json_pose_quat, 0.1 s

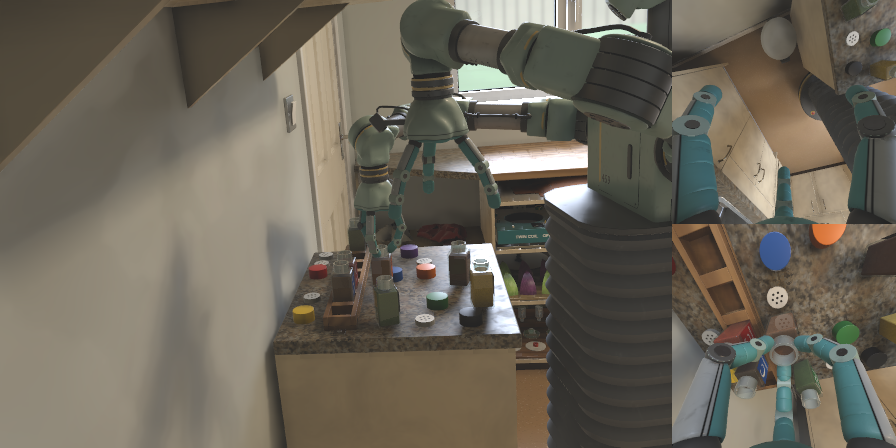R 542 -165 116, 0 0 -100, -57 82 0, 26, tips 0 -21 146, 18 11 146, -18 11 146. L 483 225 317, 0 0 -100, 0 -100 0, 142, tips 0 82 147, 71 -41 147, -71 -41 147. Base. Camera 660 1161 568, -2 -96 -28, -99 5 -10
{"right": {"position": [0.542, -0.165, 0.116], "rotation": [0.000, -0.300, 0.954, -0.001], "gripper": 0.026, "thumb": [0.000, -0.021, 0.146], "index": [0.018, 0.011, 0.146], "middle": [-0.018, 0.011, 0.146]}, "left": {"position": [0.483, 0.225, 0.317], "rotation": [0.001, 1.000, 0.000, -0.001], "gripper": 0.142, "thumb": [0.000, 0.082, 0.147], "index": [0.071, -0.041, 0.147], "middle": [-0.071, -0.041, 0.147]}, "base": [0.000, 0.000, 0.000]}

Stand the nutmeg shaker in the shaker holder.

{"right": {"position": [0.554, -0.227, 0.150], "gripper": 0.012, "thumb": [0.000, -0.010, 0.141], "index": [0.003, 0.002, 0.139], "middle": [-0.002, 0.001, 0.138]}}
